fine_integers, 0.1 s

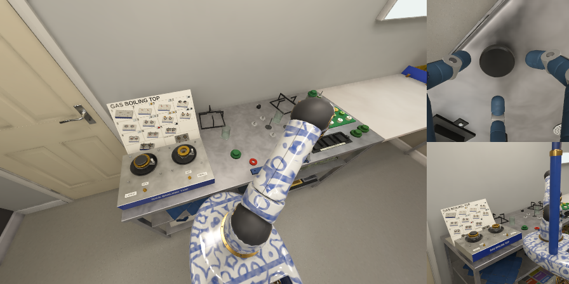R 307 -461 900, 0 0 -100, 96 28 0, 68, tips 0 -41 147, 36 21 146, -36 21 146. Base. Camera 13 127 1596, 61 -19 -77, -31 -95 0
30684,-46053,90043,18781,25173,8,6760,0,-4141,14663,3630,2104,14611,-3638,2106,14632,0,0,0

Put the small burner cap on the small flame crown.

30691,-46048,90045,18784,25171,7,5922,0,-3635,14663,3310,1948,14608,-3311,1946,14629,2,-9,0
